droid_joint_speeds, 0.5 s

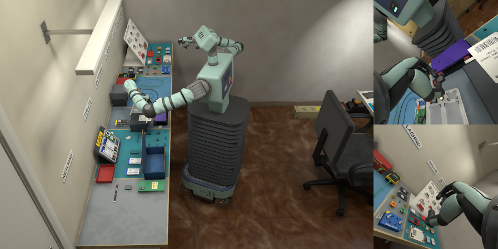R joints -19 73 39 135 66 -54 44, 430 -401 270, 56 -5 -83, 82 16 55, 19, tips 14 17 91, 14 61 92, 6 37 62. L joints 60 46 -45 82 151 -130 -48, 454 187 85, -2 3 -100, 78 62 0, 7, tips 14 -25 90, 15 -51 92, 6 -37 53. Torso joints 245. Base. Camera -464 1690 1450, 28 -69 -66, -93 -38 0

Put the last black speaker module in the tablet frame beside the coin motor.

[0.00, 0.00, 0.00, 0.00, 0.00, 0.00, 0.00, 0.76, 0.000, 0.000, 0.000, 0.000, 0.000, 0.000, 0.000, 0.000, 0.000, 0.06, -0.37, -0.13, -0.55, -0.13, -0.33, -0.49, 1.00, 0.000, 0.000, 0.000, 0.000, 0.000, 0.000, 0.000, 0.000, 0.000, 0.000, 0.000, 0.000, 0.000]
